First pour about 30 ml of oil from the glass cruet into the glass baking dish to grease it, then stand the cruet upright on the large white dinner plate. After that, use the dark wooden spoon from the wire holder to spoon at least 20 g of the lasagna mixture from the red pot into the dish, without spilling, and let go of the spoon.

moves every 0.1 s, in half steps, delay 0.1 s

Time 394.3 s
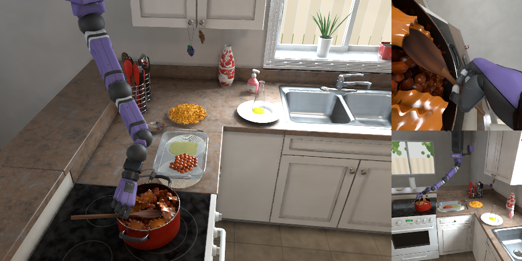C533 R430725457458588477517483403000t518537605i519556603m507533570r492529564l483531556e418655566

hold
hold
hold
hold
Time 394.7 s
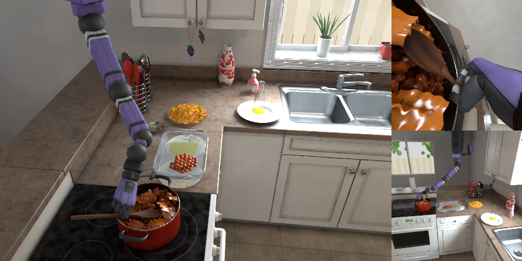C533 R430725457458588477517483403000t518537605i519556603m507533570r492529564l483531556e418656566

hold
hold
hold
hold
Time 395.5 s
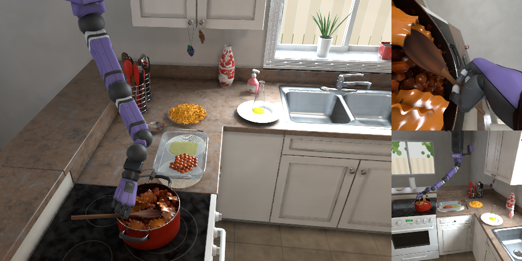C533 R430725457459588478517483403000t518537605i519556603m507533570r492529564l483531556e418656566

Rt500499500i500501500r499500500
Rt500497500i499502500r499500500
Rt500496499i500503500r500500499
Rt500494499i499507501m500500503r500500502l500500502
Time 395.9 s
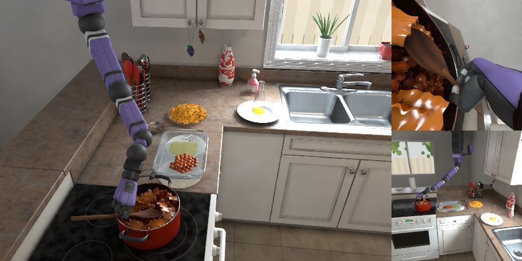C533 R430725457459588478517483403000t518535605i519558604m507533570r492529564l483531556e418656566

Rt500494499i499508501m500502505r500500505l500499505
Rt500497500m500502508r500501509l500500506
Rm500502507l500501509
Rm500500508r499502507l500501508
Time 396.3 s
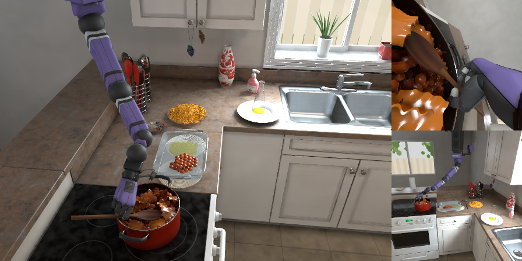C533 R430725457459588478517483403006t518529604i518566605m507534575r492529570l483530561e418656566

Rm500501507r499502505l500502507
Rm500501506l500501502
Rl500501502
Rm499501502l500500502
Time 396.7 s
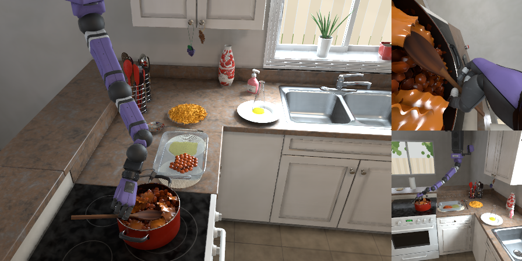C533 R430725457459588478517483403007t518529604i518567605m507535584r491531578l482532569e418656566

hold
Rm500501501
hold
hold
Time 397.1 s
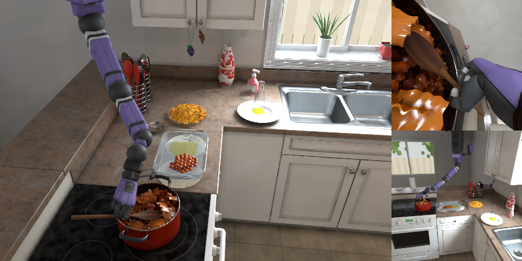C533 R430725457459588478517483403008t518529605i518567605m506536586r491532578l482532570e418656566

hold
R500482498
R500464500
R496450499499498498500
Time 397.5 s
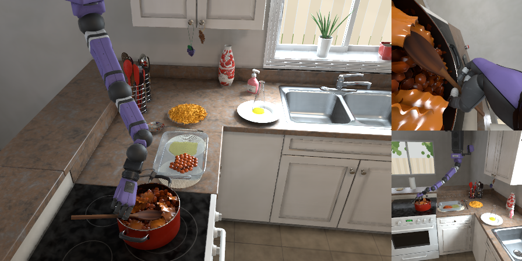C533 R430724457458588478517483403008t518529605i518567605m507536586r491532578l482532570e418656566

R489452501500496494500
R473464501500492484500
R460478504500488475500
R444488509500486469500
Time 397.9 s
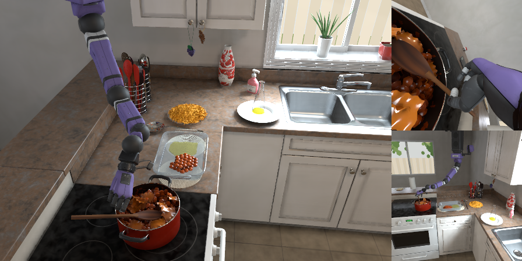C533 R429716457462589476518482403008t518529605i518567605m507536586r491532578l482532570e413665571

R445488507500484467500
R443488506500482467500
R445488507498482467500
R447492507500484467500
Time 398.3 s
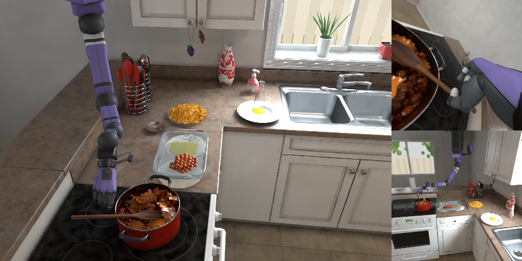C533 R418712458486595473525477406008t518529605i518567605m507536586r491532578l482532570e397676578

R453494507501486469500
R464494503500488475500
R476498504500492482500
hold
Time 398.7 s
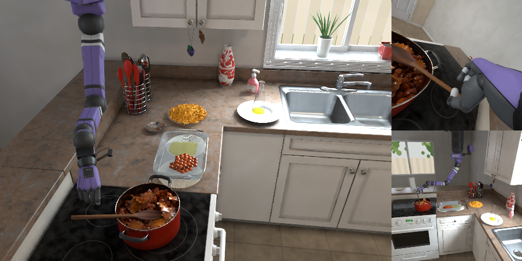C533 R409710459507596473529472409008t518529605i518567605m507536586r491532578l482532570e384679580

R496500499
hold
hold
hold
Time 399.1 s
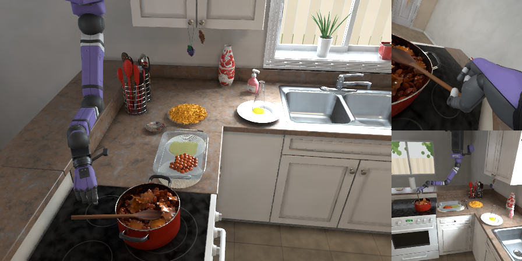C533 R408711460512596473530471409008t518529605i518567605m507536586r491532578l482532570e382678579

hold
Rt507504502i499505503m499501503r500499500
Rt530519501i498525508m498514521r499502510l499502505
Rt544536492i500552502m496562536r495536536l493515523
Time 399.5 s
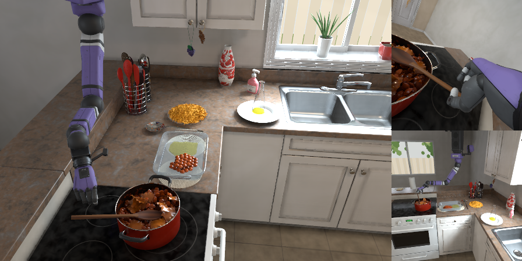C533 R408711460512596473529471409008t520530605i518568606m506537587r491531579l482532570e382678579

Rt539550479i504561487m497599514r492584531l484548531
Rt514553470i509543483m500592487r493597504l478575511
Rt493542473i509522484l485569488
Rt492521484i506506494m502514490r500529483l492533487
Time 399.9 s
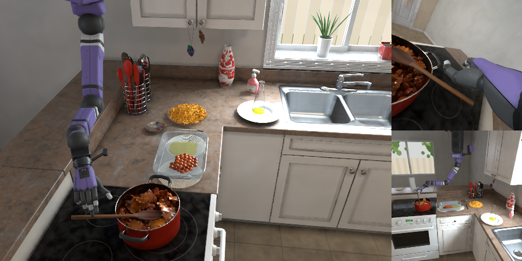C533 R408711460512596473529471409036t570580589i521631601m503630613r483607615l465578603e382678579

Rt494508494i502497502m501500501r500510492l498510492
Rt500501498i499482512m500487510r500501500l500501500
Rt502497503i498469515m500470514r501482511l503493505
Rt504495505i498466510m500457512r502466515l506478510
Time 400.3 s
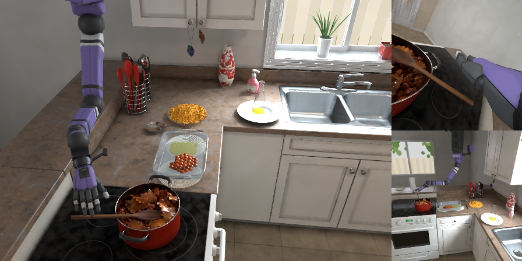C533 R408711460512596473529471409019t560602573i526631600m504641606r483637598l458614587e382678579

Rt504494506i498469503m500463505r503459510l507471508
Rt502497503r502468502l505475503
Rt501498502m500491498
Rl501493499
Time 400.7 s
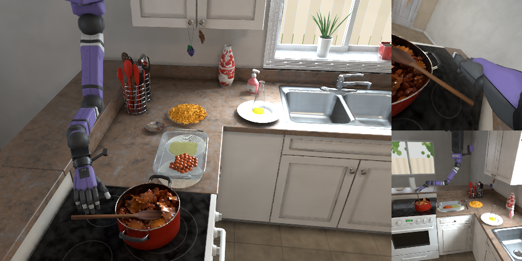C533 R408711460512596473529471409000t564596579i523591610m504596617r486594612l466585597e382678579

Rr500498499l501496499
hold
Rl500498500
hold
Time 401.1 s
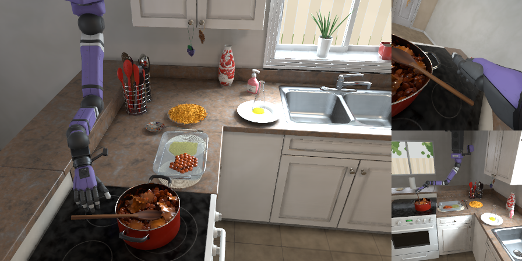C533 R408711460512596473529471409000t564596579i523589610m504593616r486587611l467577596e382678579

hold
hold
hold
hold
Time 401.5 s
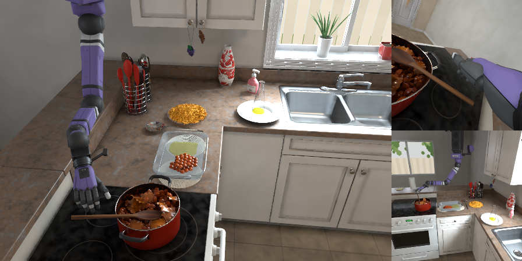C533 R408711460512596473529471409000t565596579i523589610m504593616r486587611l467576596e382678579

hold
hold
hold
hold
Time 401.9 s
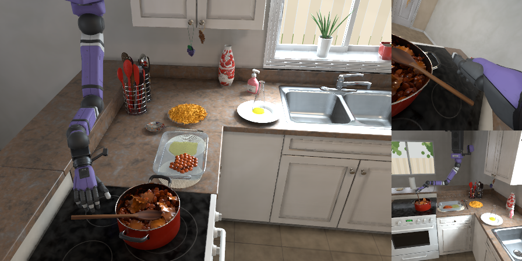C533 R408711460512596473529471409000t565596579i523589610m504593616r486587611l467576596e382678579

hold
hold
hold
hold
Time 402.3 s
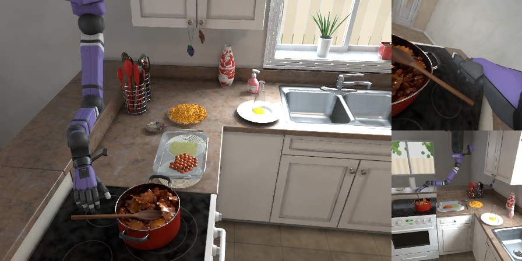C533 R408711460512596473529471409000t565596579i523589610m504593616r486587611l467576596e382678579

hold
hold
hold
hold
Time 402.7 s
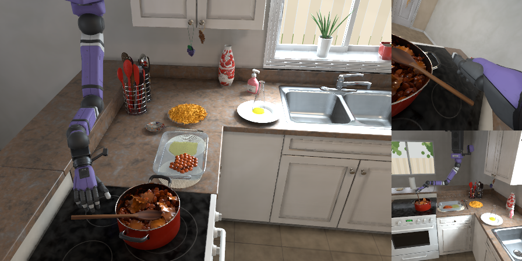C533 R408711460512596473529471409000t565596579i523589610m504593616r486587611l467576596e382678579

hold
hold
hold
hold
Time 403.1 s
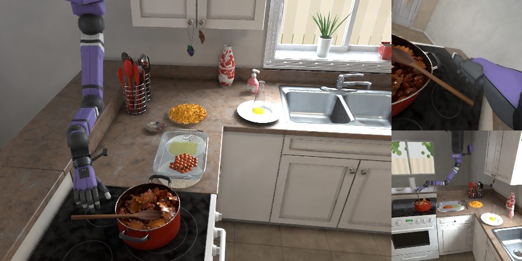C533 R408711460512596473529471409000t565596579i523589610m504593616r486587611l467576596e382678579

hold
hold
hold
hold
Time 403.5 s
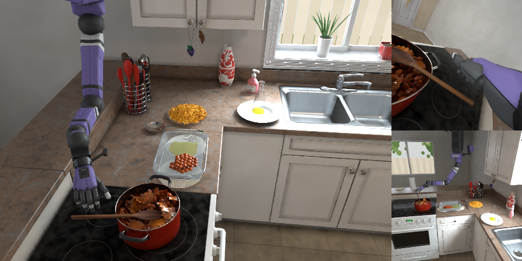C533 R408711460512596473529471409000t565596579i523589610m504593616r486587611l467576596e382678579

hold
hold
hold
hold
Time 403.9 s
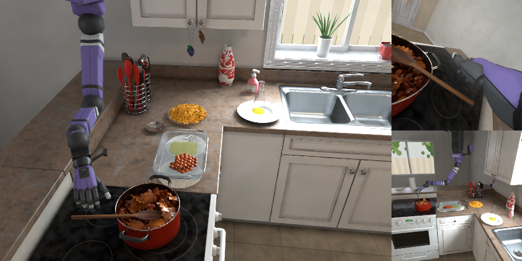C533 R408711460512596473529471409000t565596579i523589610m504593616r486587611l467576596e382678579

hold
hold
R507514496501504502500
R512530493500508506500
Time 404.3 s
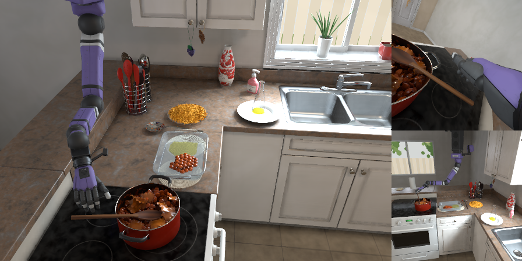C533 R408711460512596473529471409000t565596579i523589610m504593616r486587611l467576596e382678579

R515538491502508509500
R510540492502508509500
R507536489
R504536491
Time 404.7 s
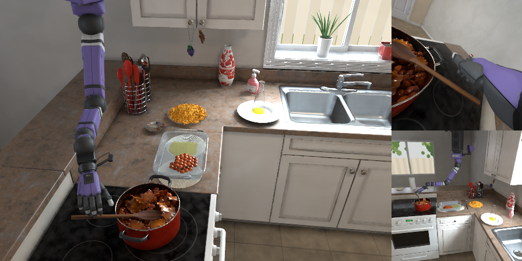C533 R410717458506596474526474407000t565596579i523589610m504593616r486587611l467576596e385678579

R500534490
R502534490
R502534492
R502532492
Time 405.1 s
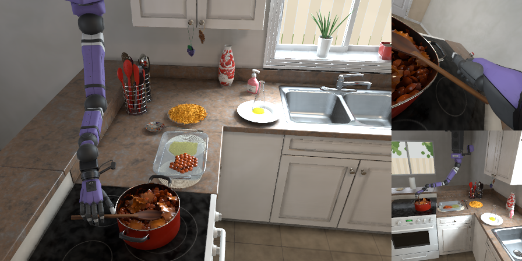C533 R411725456505597474525474407000t565596579i523589610m504593616r486587611l467576596e386676577

R501528494
R501524496
R500520498
R500516498
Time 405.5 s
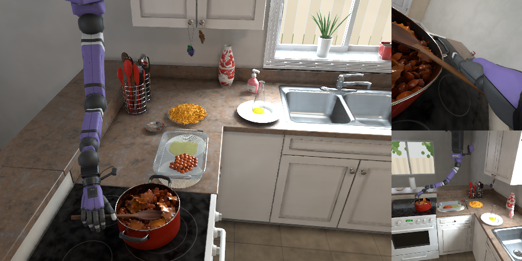C533 R411730455505596474525474407000t565596579i523589610m504593616r486587611l467576596e387675574

R500508498
hold
hold
hold
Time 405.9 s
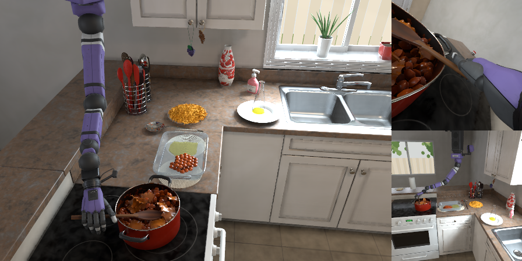C533 R411732454505596474525474407000t565596579i523589610m504593616r486587611l467576596e387674574

hold
Ri499485497m500483497r501484497l502487497
hold
Ri500485496m500483496r501484496l502488497
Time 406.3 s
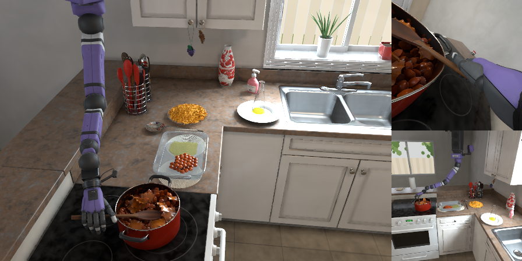C533 R411732454505596474525474407000t565596579i523585609m504589615r486583610l468573596e387674574

Ri500486495m500485494r501486494l502488495
Ri500486494m500485493r501486493l502489494
Ri499487493m500486492r501487492l501490494
Ri499489492m501488491r501488491l501491493
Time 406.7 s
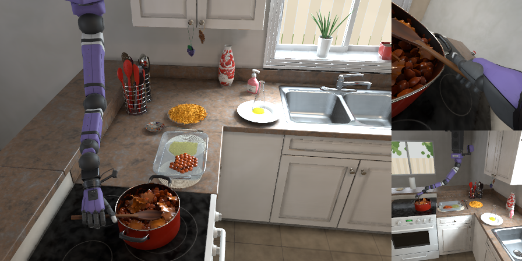C533 R411732454505596474525474407000t565596579i522564603m504566608r488561603l471556590e387674574

Ri499489491m501488490r501488490l501490492
Ri500488490m500487488r500488489l501490491
Ri499488488m500487487r500488487l501490490
Ri500489487m500488485r500489486l501491488
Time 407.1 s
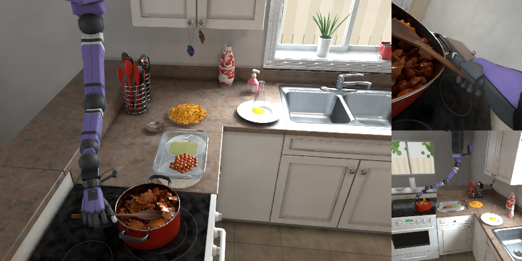C533 R411732454505596474525474407000t565596579i521549592m505549596r489545591l472543580e387674574

Rt499500500i501500500m500500499r500501500l500501500
Rt498501500i500500499m500500499r500500499l500501500
Rt496502500i500500498m500500498r500500499l500500499
Rt495503499i500499497m500499497r500499497l500500499
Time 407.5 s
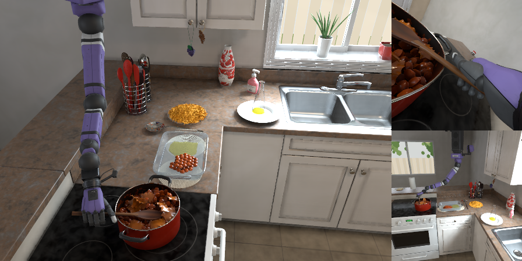C533 R411732454505596474525474407000t564596579i522543585m505542588r489539584l473539575e387674574

Rt495502499i500499496m500499496r500499497l500500499
Rt496502499i500499496m500499496r500499497l500500499
Rt496501499i500498495m500498495r500499496l500499498
Ri500499495m500499495r500499496l500499498
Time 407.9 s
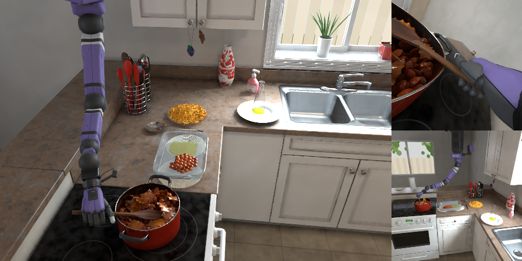C533 R411732454505596474525474407000t558599579i522541580m505540582r489537579l473538572e387674574

Rt498501500i500499495m500499495r500499496l500499498
Rt499501500i500499495m500499495r500499496l500499498
Ri500499495m500499495r500499496l500499498
Ri500499495m500499495r500499496l500499498
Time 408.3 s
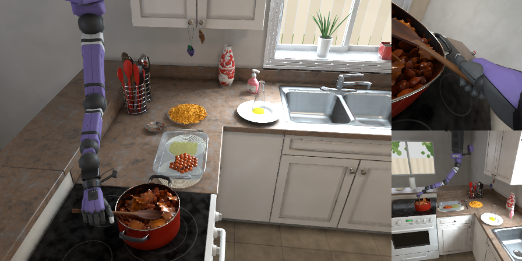C533 R411732454505596474525474407000t555600578i521539575m505538578r489536574l473537570e387674574

Ri500499495m500499495r500499496l500499498
Rm500499495r500499496l500499498
Ri500499495m500499495r500499496l500499498
Rm500500495r500500496l500500498
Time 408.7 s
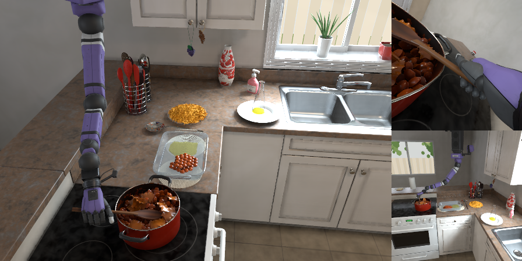C533 R411732454505596474525474407000t555600578i521537573m505536574r489534572l473535567e387674574

Ri500500495m500500495r500500496l500500498
Ri501500495m500500495r500500496l500500498
Rm500500495r500500496
Ri500500495m500500495r500500496
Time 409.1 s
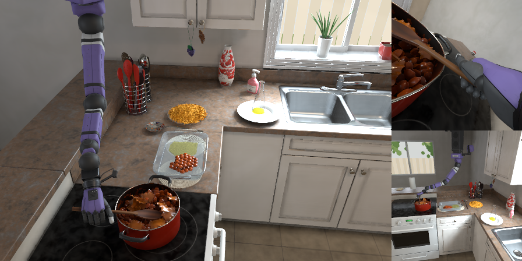C533 R411732454505596474525474407000t555600578i521535570m505534572r489533570l473535566e387674574

Ri500500495m500500495r500500496l500500498
Rt501499500m500500495r500500496
Rt504498501i500500495m500500495r500500496
Rt507497501m500500495r500500496l500500498
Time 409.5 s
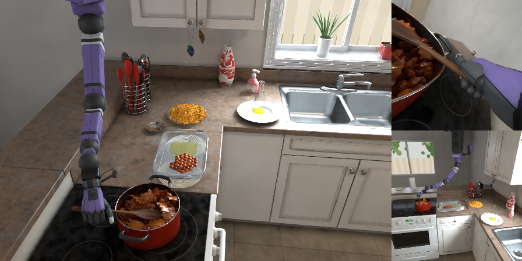C533 R411732454505596474525474407000t555600578i522534568m505532569r489531568l473534565e387674574

Rt509496502i500500495m500500495r500500496
Rm500500495r500500496
Ri500500495m500501495r500500496l500500498
Rm500501495r500500496
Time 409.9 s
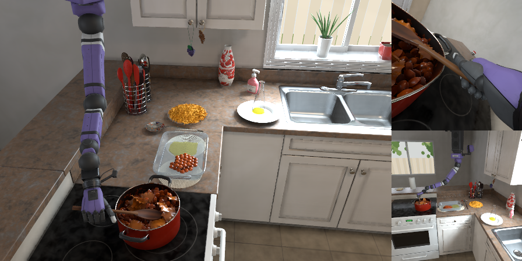C533 R411732454505596474525474407000t562597579i521533567m505531566r489530565l473534565e387674574

R500502500m500501495r499500496
Ri500500495m500501495r499500496
Rm500501495r500500496l500500498
Rm500501495r500500496
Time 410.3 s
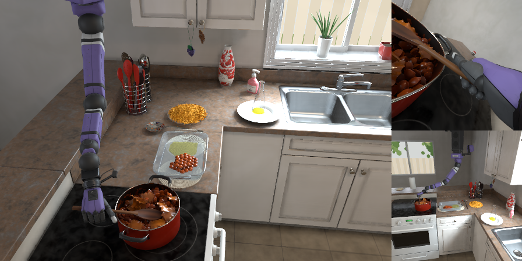C533 R411733454505596474525474407000t564596580i521532566m505529563r489529563l473534564e387674573

Ri501500495m500501495r500501496
Rm500501495r500501496l499500498
Rm500501495r500501496
Ri500501495m500501495r500501496
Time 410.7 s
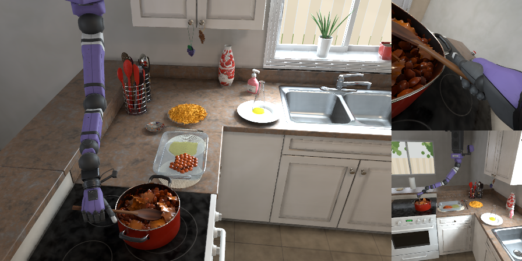C533 R411733454505596474525474407000t565596580i522531564m505528560r489528560l473533564e387674573

Rm500501495r500501496l500500498
Rr500501496
Rr500501496
Rr500501496l500500498
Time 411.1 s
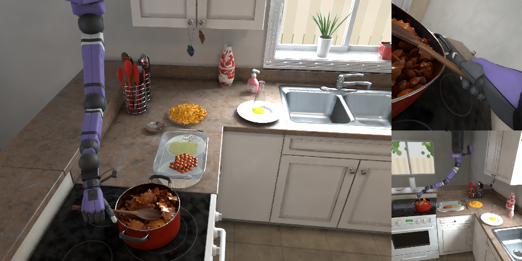C533 R411733454506596474525473407000t565596579i522531563m505528558r489527558l473533563e387674573

Rr499501496
Rr499501496
Rr500501496l500500498
Rr500501496
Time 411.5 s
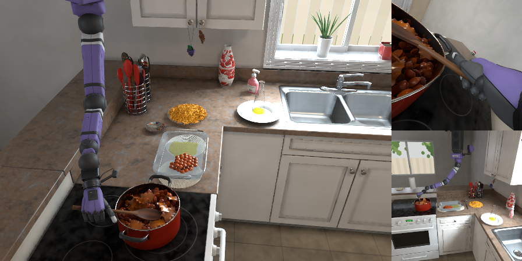C533 R411733454506596474525473407000t565596579i522531563m505527558r489526556l473532562e387674573

Rr500501496
Rr500501496l500500498
Rr500501496
Rr500501496
